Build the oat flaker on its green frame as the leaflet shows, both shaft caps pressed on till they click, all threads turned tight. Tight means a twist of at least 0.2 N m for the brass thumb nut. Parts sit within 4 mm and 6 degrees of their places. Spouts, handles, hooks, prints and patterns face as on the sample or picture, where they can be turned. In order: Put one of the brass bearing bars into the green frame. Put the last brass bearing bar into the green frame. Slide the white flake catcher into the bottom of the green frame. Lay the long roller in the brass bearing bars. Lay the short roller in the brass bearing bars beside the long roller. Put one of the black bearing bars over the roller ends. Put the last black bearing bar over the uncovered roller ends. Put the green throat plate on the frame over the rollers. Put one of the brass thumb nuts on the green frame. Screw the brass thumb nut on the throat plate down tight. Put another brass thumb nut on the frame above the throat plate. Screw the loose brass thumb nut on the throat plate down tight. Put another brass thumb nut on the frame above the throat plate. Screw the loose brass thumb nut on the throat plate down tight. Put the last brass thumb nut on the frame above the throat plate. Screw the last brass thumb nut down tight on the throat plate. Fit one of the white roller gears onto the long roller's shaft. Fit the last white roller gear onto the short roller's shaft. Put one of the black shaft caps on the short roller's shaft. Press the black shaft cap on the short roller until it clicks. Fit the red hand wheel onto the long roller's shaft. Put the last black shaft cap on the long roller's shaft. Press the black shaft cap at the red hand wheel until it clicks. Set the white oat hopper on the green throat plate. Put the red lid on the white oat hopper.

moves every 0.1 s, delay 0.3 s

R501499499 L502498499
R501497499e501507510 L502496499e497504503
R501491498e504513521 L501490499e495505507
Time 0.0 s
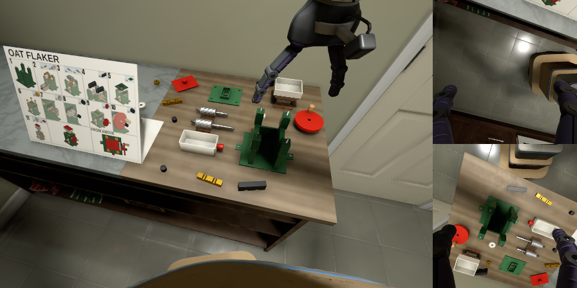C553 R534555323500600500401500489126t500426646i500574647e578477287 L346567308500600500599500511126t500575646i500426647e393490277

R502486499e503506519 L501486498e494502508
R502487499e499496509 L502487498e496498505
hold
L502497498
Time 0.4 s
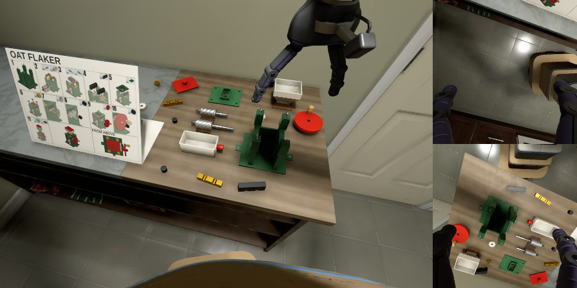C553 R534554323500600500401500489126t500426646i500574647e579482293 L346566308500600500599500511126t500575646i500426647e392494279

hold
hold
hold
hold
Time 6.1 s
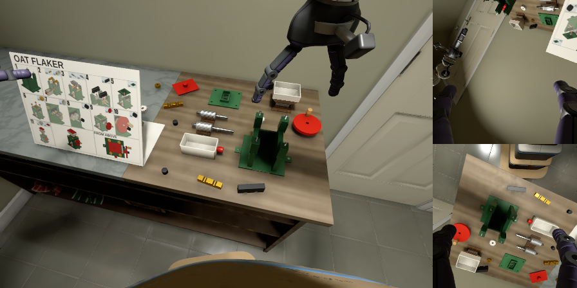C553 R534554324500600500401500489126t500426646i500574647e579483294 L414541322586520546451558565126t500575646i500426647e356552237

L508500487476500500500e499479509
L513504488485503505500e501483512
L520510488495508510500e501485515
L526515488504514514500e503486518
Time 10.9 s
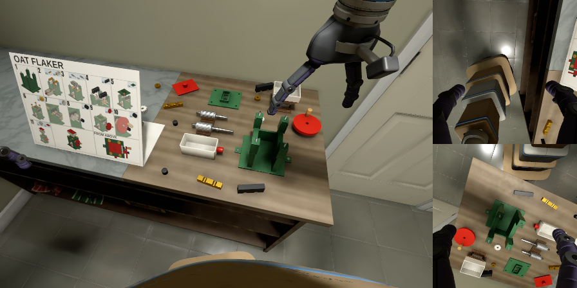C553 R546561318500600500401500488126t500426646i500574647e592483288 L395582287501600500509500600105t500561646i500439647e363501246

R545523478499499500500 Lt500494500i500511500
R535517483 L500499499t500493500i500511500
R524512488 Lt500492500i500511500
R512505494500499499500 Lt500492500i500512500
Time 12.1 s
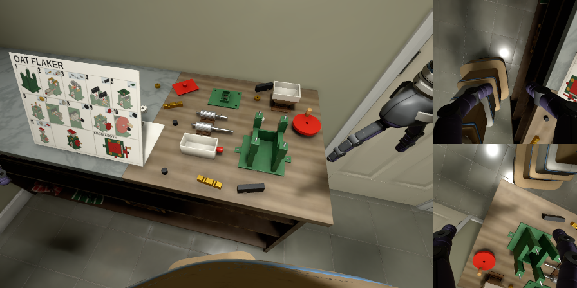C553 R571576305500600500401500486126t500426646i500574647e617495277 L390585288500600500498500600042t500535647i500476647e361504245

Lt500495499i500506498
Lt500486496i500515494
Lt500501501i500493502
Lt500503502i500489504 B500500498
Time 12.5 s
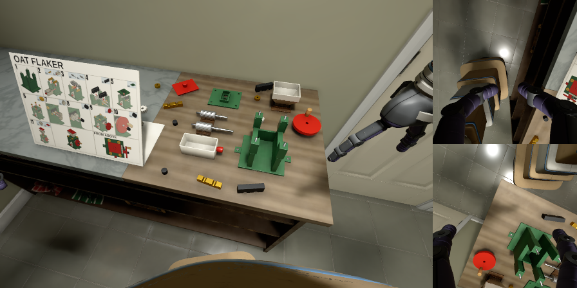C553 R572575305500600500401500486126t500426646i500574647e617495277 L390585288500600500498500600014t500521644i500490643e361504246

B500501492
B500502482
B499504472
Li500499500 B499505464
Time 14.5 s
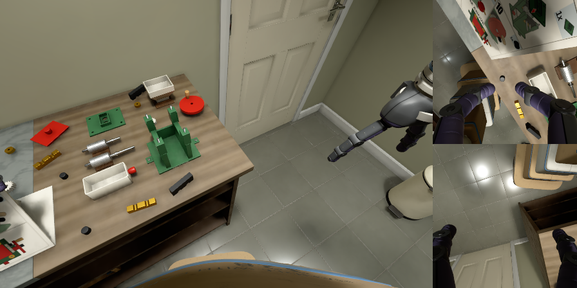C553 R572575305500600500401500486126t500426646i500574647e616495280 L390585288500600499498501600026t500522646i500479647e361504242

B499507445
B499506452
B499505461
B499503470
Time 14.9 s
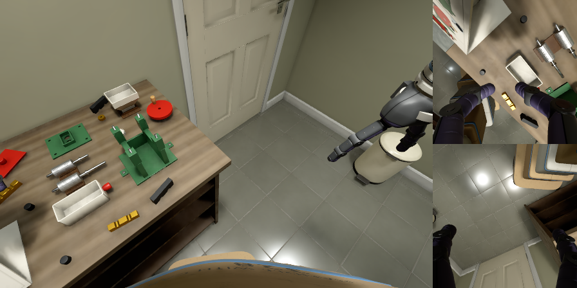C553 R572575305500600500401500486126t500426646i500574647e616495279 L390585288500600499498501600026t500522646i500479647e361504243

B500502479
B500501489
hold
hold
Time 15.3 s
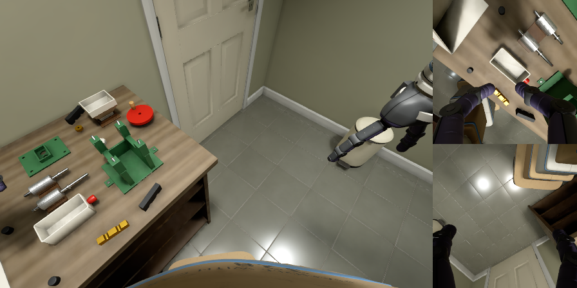C553 R572575305500600500401500486126t500426646i500574647e617495278 L390585288500600500498500600026t500522646i500479647e361504245

hold
L494507499500497500500
L485516499500492500500
L474527500500485500500
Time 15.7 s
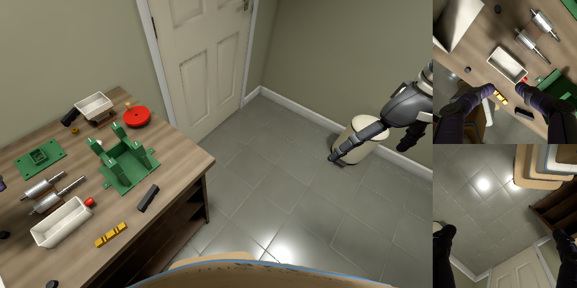C553 R572575305500600500401500486126t500426646i500574647e617495277 L390585288500600500498500600026t500522646i500479647e361504246

L466533500501478500500
L458537500501471501500
L452536500500466501500
L448533501500462501500e493527493
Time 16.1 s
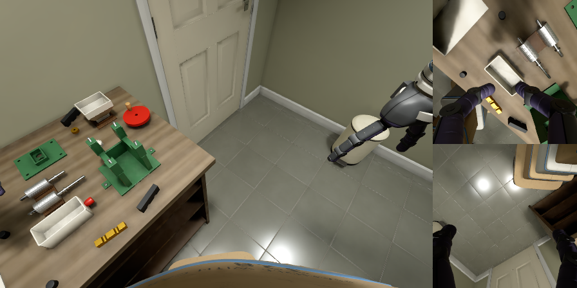C553 R572575305500600500401500486126t500426646i500574647e617495277 L381595289501600499478501598026t500522646i500479647e357512243

L445530500501461501500e495525495
L443526500501462501500e497520499
L444523501501464501500e500515508
L448520501500469502500
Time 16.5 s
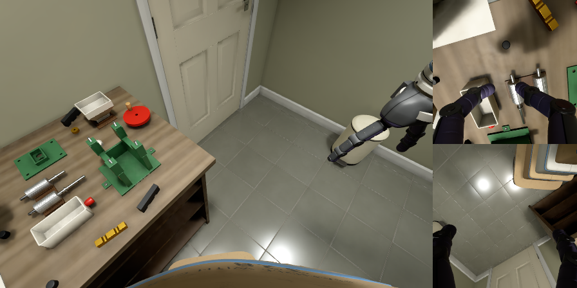C553 R572575305500600500401500486126t500426646i500574647e617495277 L359610290501600499432501574026t500522646i500479647e354523240

L453518501501475502500
L465513501501484502500
L477508500501491501500e503509513
L488502501501495501500e501508508
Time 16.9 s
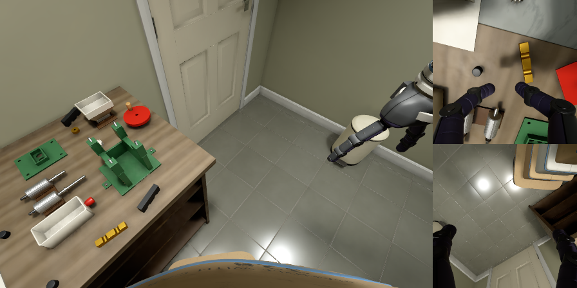C553 R572575305500600500401500486126t500426646i500574647e617495277 L339619290501600499408501540026t500522646i500479647e355527243

Le501505503
L501498500
hold
L502500499
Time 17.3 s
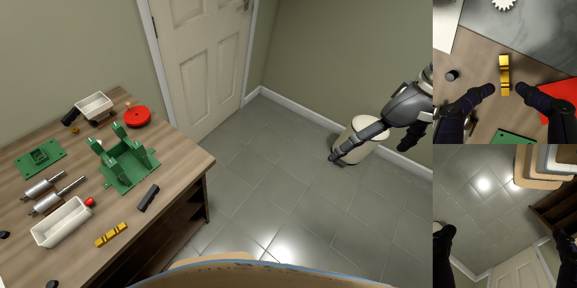C553 R572575305500600500401500486126t500426646i500574647e617495277 L330622291500600500404500528026t500522646i500479647e356530248

L502508499
L502516499
L501521500
L501522500500499500500
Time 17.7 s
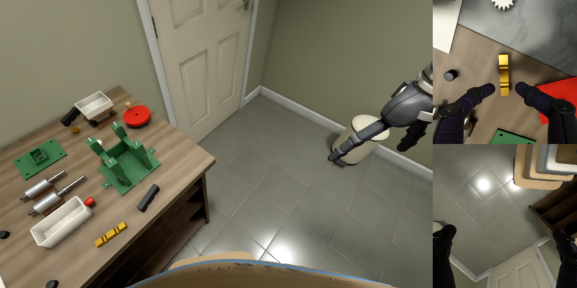C553 R572575305500600500401500486126t500426646i500574647e617495277 L331624291500600500404500528026t500522646i500479647e356531248

L501519499
L501513499
L502506499
hold
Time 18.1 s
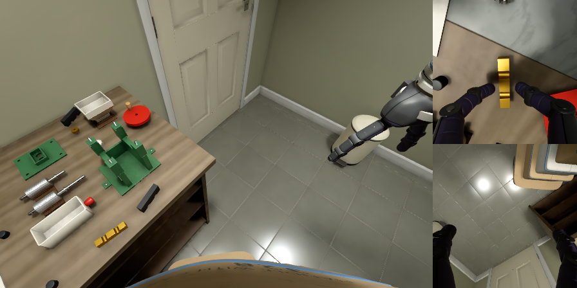C553 R572575305500600500401500486126t500426646i500574647e617495277 L331633291500600500404500527026t500522646i500479647e357536252

L501498499
hold
Lt500495500i500506500
hold
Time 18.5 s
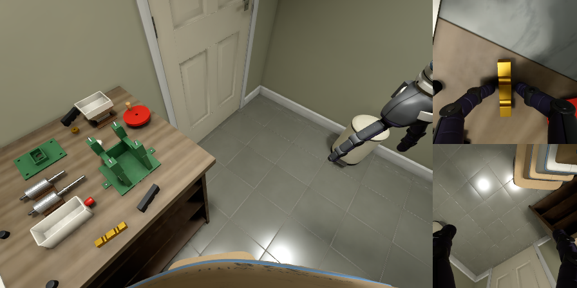C553 R572575305500600500401500486126t500426646i500574647e617495277 L331635291500600500404500527026t500522646i500479647e357537252

Lt500495500
Lt500495500i500506500
Lt500495500i500506500
Lt500495500i500501500
Lt500494497i500511495
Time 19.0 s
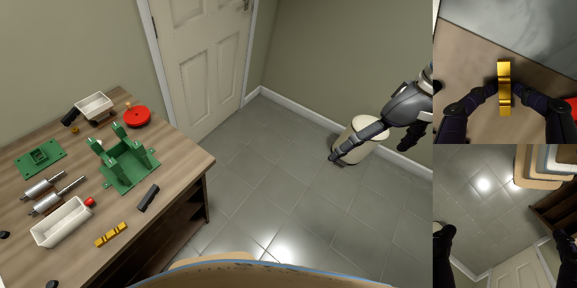C553 R572575305500600500401500486126t500426646i500574647e617495277 L331635291500600500404500527017t500517646i500484647e357537252

Lt500482491i500527485
Lt500473484i500541473
Lt500471482i500543470
L501496499
L502487500500502500500
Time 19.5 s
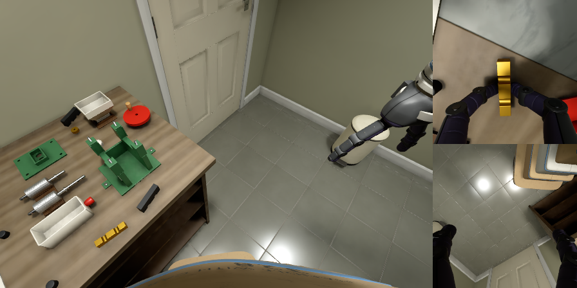C553 R572575305500600500401500486126t500426646i500574647e617495277 L331635291500600500404500527010t500513646i500487646e357537252

L506476501500504500500
L520470507500511500500
L535469514500519500500
L548469520500527500500
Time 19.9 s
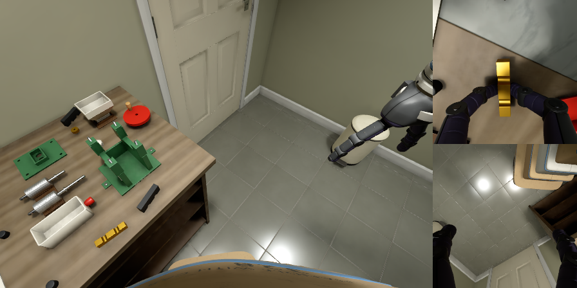C553 R572575305500600500401500486126t500426646i500574647e617495276 L331632291500600500404500529009t500512645i500487646e357534250

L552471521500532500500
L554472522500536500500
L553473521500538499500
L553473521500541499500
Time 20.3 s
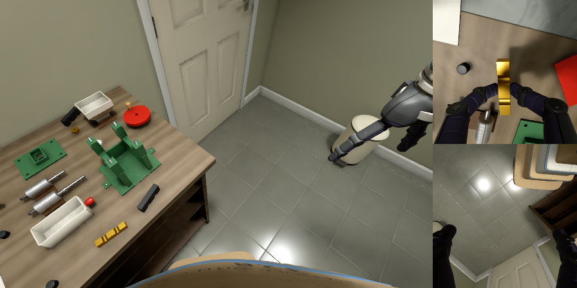C553 R572575305500600500401500486126t500426646i500574647e617495277 L343622296500600500414500551009t500512645i500487646e356530249

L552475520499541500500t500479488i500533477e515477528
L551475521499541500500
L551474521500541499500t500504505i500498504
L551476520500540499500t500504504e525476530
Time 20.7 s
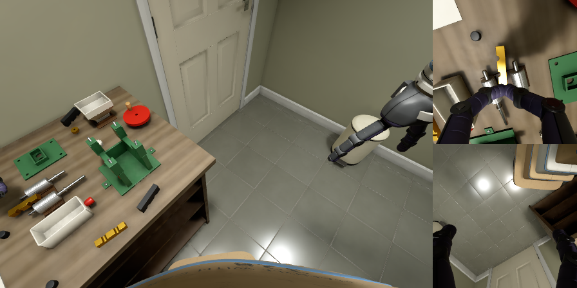C553 R572575305500600500401500486126t500426646i500574647e617495277 L365611305500600501453499588000t500505641i500496643e359525255

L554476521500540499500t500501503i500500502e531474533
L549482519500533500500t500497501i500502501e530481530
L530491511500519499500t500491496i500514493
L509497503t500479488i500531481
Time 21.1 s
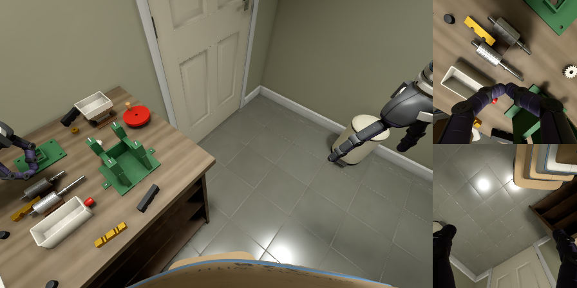C553 R572575304500600500401500486126t500426646i500574647e617495276 L389600315499600500518500598000t500509646i500493647e371512270

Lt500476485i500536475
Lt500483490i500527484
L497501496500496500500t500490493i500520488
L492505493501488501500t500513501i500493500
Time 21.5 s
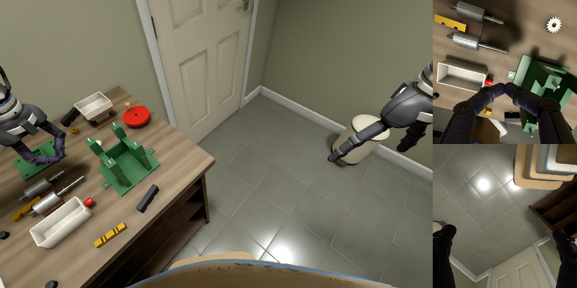C553 R572576304500600500401500486126t500426646i500574647e616495276 L399597319500600500541500591000t500506645i500495646e375510274

L485509490502476500500t500536503i500460503
L480511487503464500500t500548501i500454503
L478512486503456499500t500537499i500457500
L479512486504452499500
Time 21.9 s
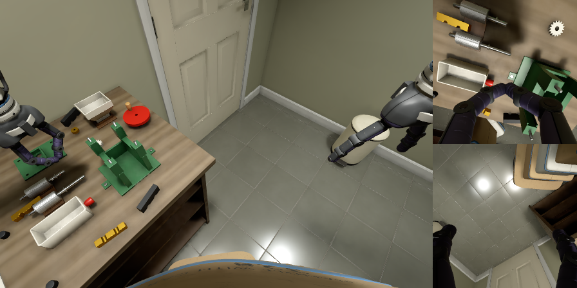C553 R572575304500600500401500486126t500426646i500574647e617495276 L397599318499600501530499595001t500512645i500494645e372512271

L480512486504449499500t500505499
L481512487504448498500i500496499e487511482
L481511488504448497500t500499500i500499499e488508481
L482510488505449497500i500501500
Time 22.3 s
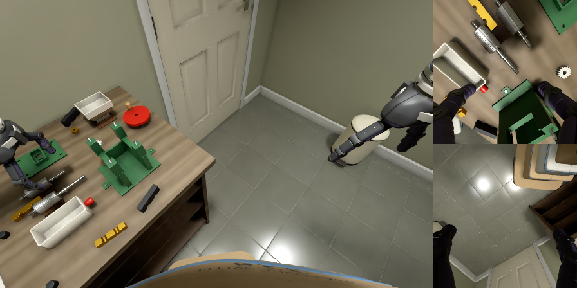C553 R572575304500600500401500486126t500426646i500574647e617495276 L389603314499600505475495597088t500554646i500449648e366517266

L483510487505449496500
L482511487505449495500i500501500
L481511487505448494500
L481511487506449494500
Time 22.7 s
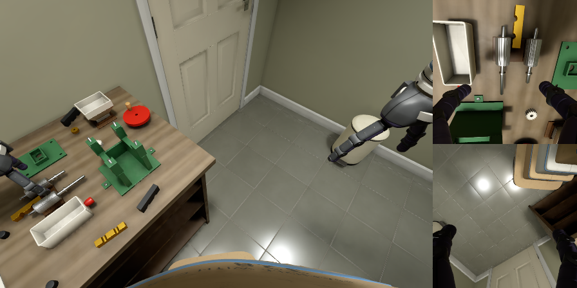C553 R572575304500600500401500486126t500426646i500574647e617495276 L381609309498599510416493553092t500554646i500446647e360521257

L480512487506450494500
L479512486505455493500
L481511487504464494500
L484509489503474496500
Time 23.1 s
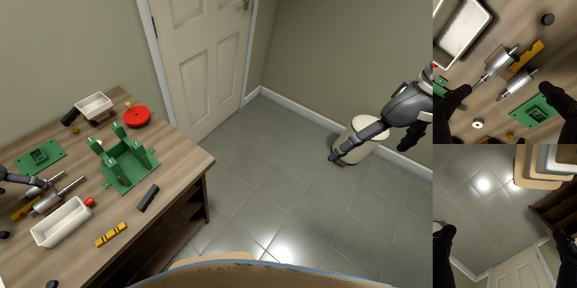C553 R572575305500600500401500486126t500426646i500574647e617495277 L371614304496599516404501473090t500554646i500447647e355528245

L490505493502484498500
L496501496501493499500
hold
hold
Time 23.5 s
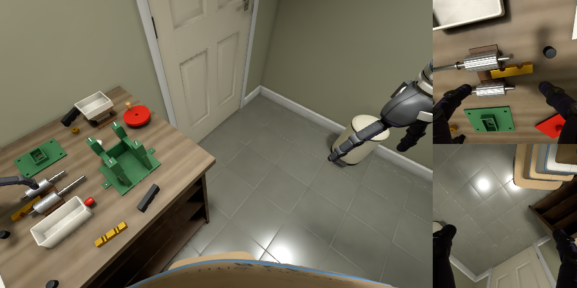C553 R572575305500600500401500486126t500426646i500574647e617495277 L364619300496598519425509435090t500554646i500447647e354531239

L500508499500499500500
L498518500500498500500e500502507
L498522500e501502509
L499520501501499500500e501502509
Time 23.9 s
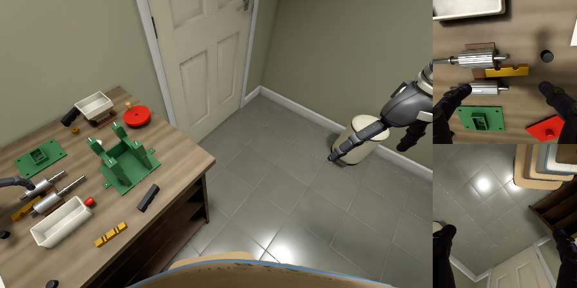C553 R572575305500600500401500486126t500426646i500574647e617495277 L363620299495598519429510430090t500554646i500447647e353532238

L499516501
L500513502
L501510501
L500509501
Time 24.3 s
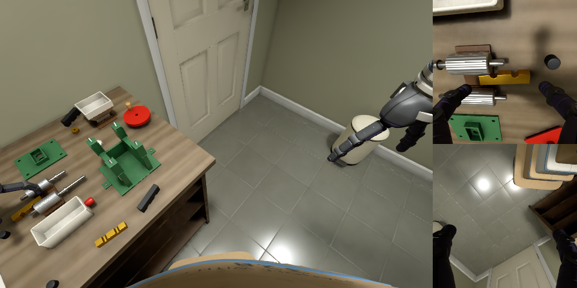C553 R572575305500600500401500486126t500426646i500574647e617495277 L362630300495598519431511428090t500554646i500447647e354533241

L500505501
L501501500
hold
Lt500499501
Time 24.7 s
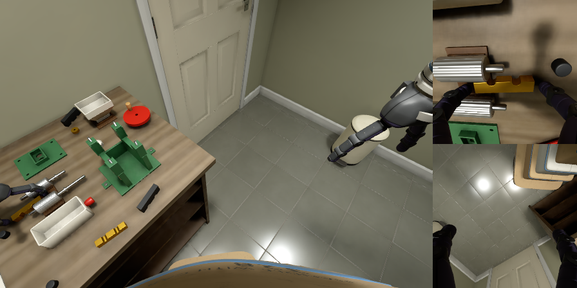C553 R572575305500600500401500486126t500426646i500574647e617495277 L362634301495598519431511428090t500554646i500447647e354534243

Lt500494501i500505500
hold
Lt500495500i500505500
Lt500496500i500505500
Li500505500
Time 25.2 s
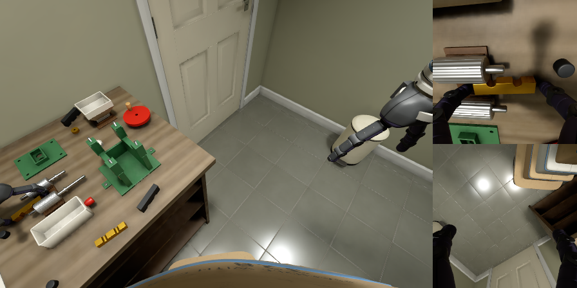C553 R572575305500600500401500486126t500426646i500574647e617495277 L362634301495598519431510428088t500553646i500449647e355534244

Lt500497500i500505500
Lt500496500i500499500
Lt500496500
Lt500495500i500509499
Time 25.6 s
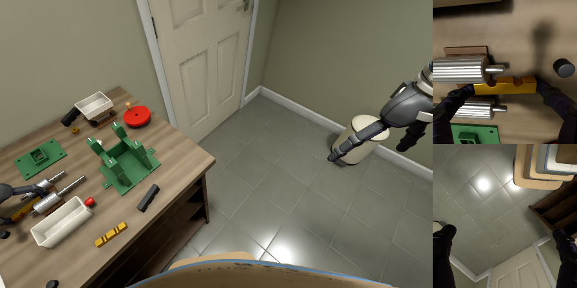C553 R572575305500600500401500486126t500426646i500574647e617495277 L362634301495598519431510428080t500550646i500454647e355534244

Lt500481499i500530496
Lt500469495i500546487
Lt500464492i500549484
L501497499t500461491i500549483
L500489499
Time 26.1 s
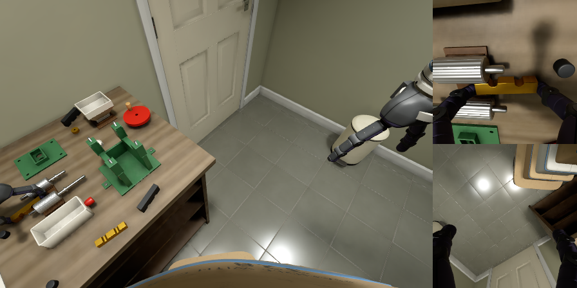C553 R572575305500600500401500486126t500426646i500574647e617495277 L362635301495598519431510428074t500548646i500457647e355534244

L500479499500501500500i500550483
L501472499500504501500t500463492
L501471499500508504500
L499475499500516509500
L497482499499524513500
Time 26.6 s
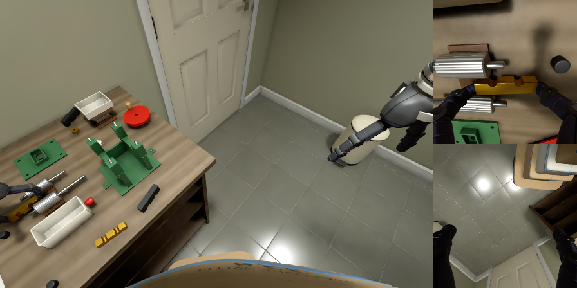C553 R572575305500600500401500486126t500426646i500574647e617495277 L362629301495598519430511429073t500547646i500457646e354533241

L493488499498528515500
L490492500498530517500
L489495500497531517500
L490496499495531518500
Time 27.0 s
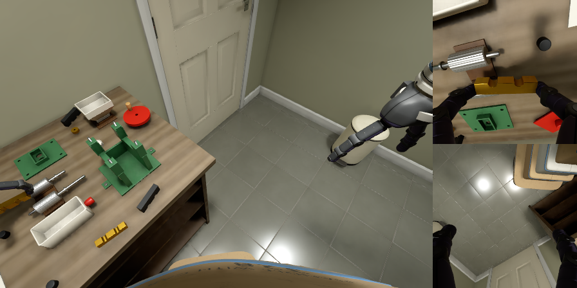C553 R572575305500600500401500486126t500426646i500574647e617495277 L361621301489597521416502446073t500547646i500457646e354531239

L490497498493530518500
L490498499493529518500
L490498499492529519500
L490498499491529519500
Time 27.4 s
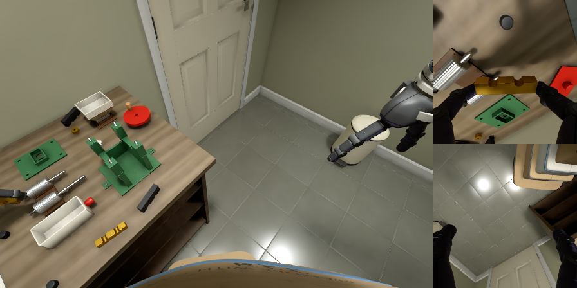C553 R572575305500600500401500486126t500426646i500574647e617495277 L356619301475594525403478487073t500547646i500457646e354531239

L491499499489528519500
L491499499488528519500
L490498499487527520500
L489498499487526520500
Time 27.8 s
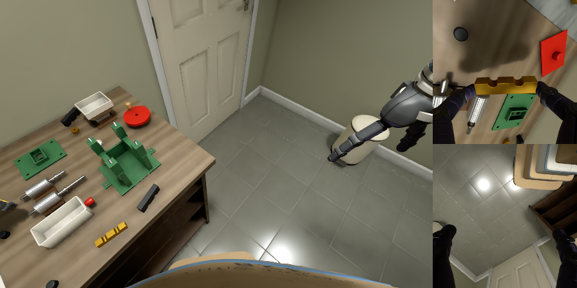C553 R572575305500600500401500486126t500426646i500574647e617495277 L350619301460587528420452535073t500547646i500457646e354532241

L489499499486525519500
L488499499485524519500
L488499499485522518500e502506505
L488498499486519517500e501508503
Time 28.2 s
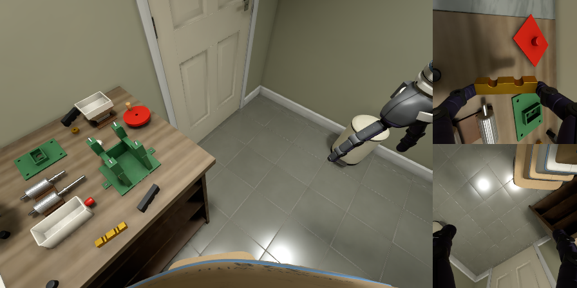C553 R572575305500600500401500486126t500426646i500574647e617495277 L346619301449581530451444567073t500547646i500457646e354533243

L489498499489514513500e501505502
L492498499492510509500
L496498499
hold
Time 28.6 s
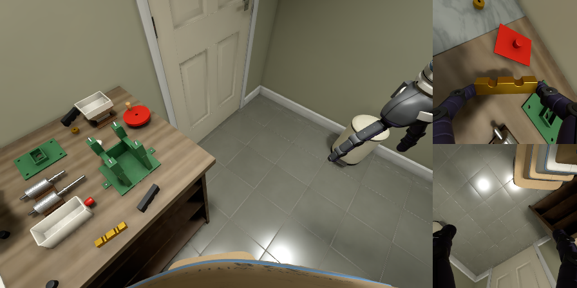C553 R572575305500600500401500486126t500426646i500574647e617495277 L340619302439572532490453588073t500547646i500457646e355535245

hold
hold
B503497504
B510488515
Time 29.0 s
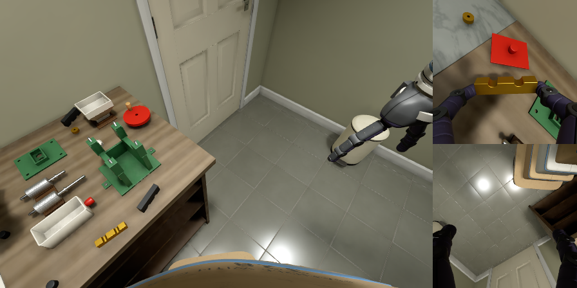C553 R572575305500600500401500486126t500426646i500574647e617495277 L338619302436570533501459591073t500547646i500457646e355535244

L502498500500500501500 B520475529
B529465540
B534460547
B535460548
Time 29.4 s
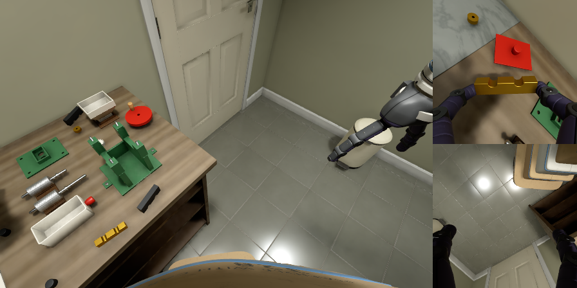C553 R572575305500600501401501486126t500426646i500574647e618495276 L338620302436570533501458591073t500547646i500457646e355535247

B529467540
B520477527
B509489513
hold
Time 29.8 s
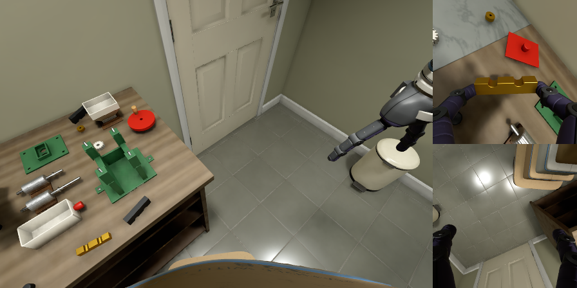C553 R571576305500600500401500486126t500426646i500574647e615495273 L337619302436569532502459591073t500547646i500457646e352535245

hold
hold
hold
hold
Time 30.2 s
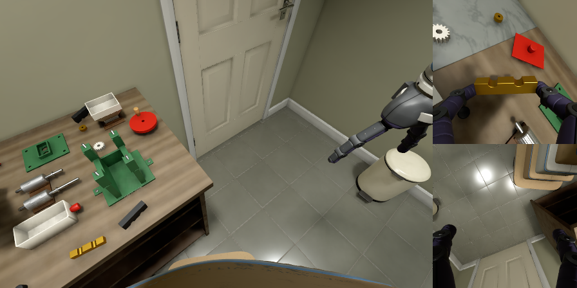C553 R572575304500600500401500486126t500426646i500574647e617495277 L338619301436569533501458591073t500547646i500457646e355535245

hold
hold
hold
hold
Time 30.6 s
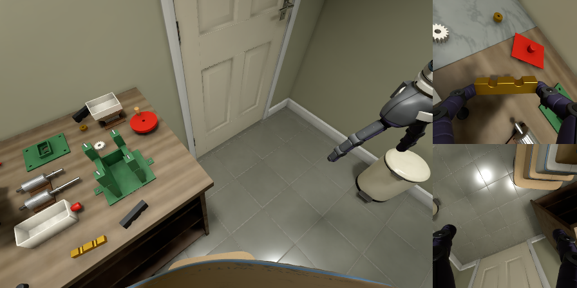C553 R572575305500600500401500486126t500426646i500574647e617495277 L338619302436569533502459591073t500547646i500457646e355535245

hold
L499504499497504503500
L497510499493508507500
L495514499488512512500e504511512
